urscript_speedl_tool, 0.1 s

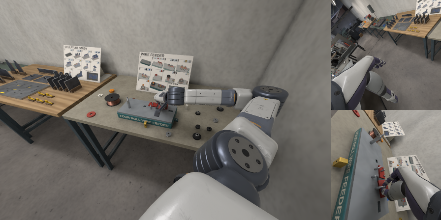R -18 428 556, 11 90 42, -71 -22 67, 0, tips 15 37 124, 16 55 125, 7 44 68, -9 40 60, -21 41 54. L -591 -66 -114, 0 100 0, 81 0 -58, 96, tips 15 12 123, 21 -106 124, 4 -106 125, -13 -107 122, -28 -104 102. Base. Head -55 40. Camera 509, 0 64 77, 100 0 0

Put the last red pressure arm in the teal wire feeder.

speedl(in_tool([-0.019, 0.010, -0.017, 0.13, 0.25, 0.01]), a=5) # right
rq_move(255) # right
set_thumb([0.000, 0.000, 0.000]) # right
set_index([0.000, 0.000, 0.000]) # right
set_middle([0.000, 0.001, -0.014]) # right
set_ring([0.000, 0.000, 0.000]) # right
set_little([-0.003, -0.001, -0.010]) # right
speedl(in_tool([0.000, 0.000, 0.000, 0.00, 0.00, 0.00]), a=5) # left
rq_move(0) # left
set_thumb([0.000, 0.000, 0.000]) # left
set_index([0.000, 0.000, 0.000]) # left
set_middle([0.000, 0.000, 0.000]) # left
set_ring([0.000, 0.000, 0.000]) # left
set_little([0.000, 0.000, 0.000]) # left
set_base([0.000, 0.000, 0.00])
set_head([0.00, 0.00])
